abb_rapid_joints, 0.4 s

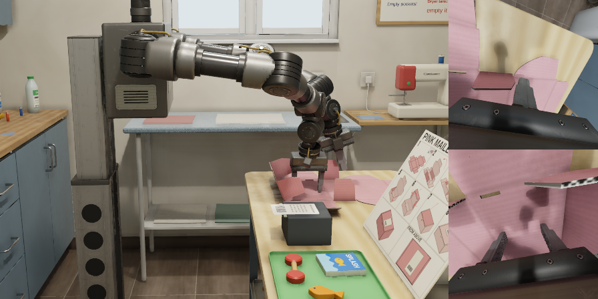R joints 85 11 -116 76 -52 5 69, 563 -73 856, 1 20 -98, -100 2 0, 70. L joints 85 -7 -125 40 -52 7 55, 715 67 889, 33 0 -95, 95 -3 33, 0. Torso joints 805. Base. Camera 229 -1747 1385, 4 97 -23, 100 -4 -1
T_ROB_R: MoveAbsJ [84.7,11.0,-116.0,76.3,-51.5,5.4,68.6], vmax, fine, tool0;
T_ROB_R: g_MoveTo 69.7;
T_ROB_L: MoveAbsJ [85.2,-7.2,-124.8,39.7,-51.8,6.6,55.2], vmax, fine, tool0;
T_ROB_L: g_MoveTo 0.0;
Set_torso [805.3];
Set_base [0.0,0.0,0.0];

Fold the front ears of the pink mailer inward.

T_ROB_R: MoveAbsJ [83.6,10.6,-116.5,75.4,-50.8,5.1,68.2], vmax, fine, tool0;
T_ROB_R: g_MoveTo 70.2;
T_ROB_L: MoveAbsJ [90.4,1.6,-118.5,65.5,-55.0,-8.0,65.5], vmax, fine, tool0;
T_ROB_L: g_MoveTo 0.8;
Set_torso [804.4];
